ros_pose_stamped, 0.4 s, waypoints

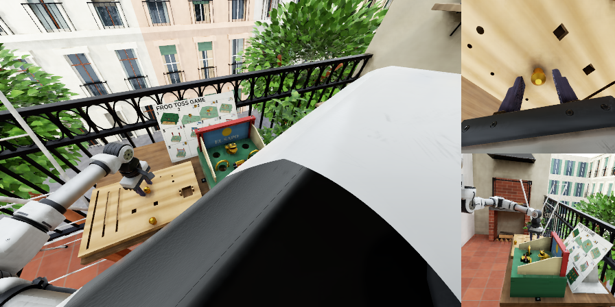R 734 -31 56, 1 1 -100, -62 79 0, 48. Base. Camera 227 -55 647, 49 -47 -73, -69 -72 0
pose: {position: {x: 0.7344, y: -0.0310, z: 0.0564}, orientation: {x: -0.327, y: 0.945, z: 0.001, w: 0.005}}
gripper: {position: 0.0479}
base: {forward: 0.0000, left: 0.0000, turn_left: 0.000}

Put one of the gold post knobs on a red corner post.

pose: {position: {x: 0.7344, y: -0.0310, z: 0.0424}, orientation: {x: -0.332, y: 0.943, z: -0.001, w: 0.002}}
base: {forward: 0.0001, left: 0.0000, turn_left: 0.000}
